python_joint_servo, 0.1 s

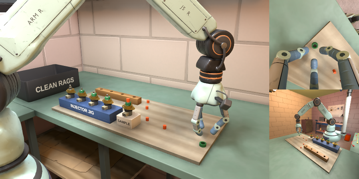R joints 25 32 92 5 50 -149, 472 -224 70, -1 1 -100, -52 85 1, 29, tips 0 -23 147, 19 12 147, -19 11 146. Torso joints 268. Base. Camera -40 -561 398, 57 76 -33, 79 -61 -2
arm.servo_j([0.434, 0.550, 1.607, 0.083, 0.868, -2.606])
arm.gripper.move(0.029)
arm.move_thumb(0.000, -0.023, 0.147)
arm.move_index(0.019, 0.012, 0.147)
arm.move_middle(-0.019, 0.011, 0.146)
torso.move(0.268)
base.move(0.000, 0.000, 0.000)

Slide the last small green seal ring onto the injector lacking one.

arm.servo_j([0.432, 0.551, 1.612, 0.081, 0.860, -2.603])
arm.move_index(0.020, 0.013, 0.147)
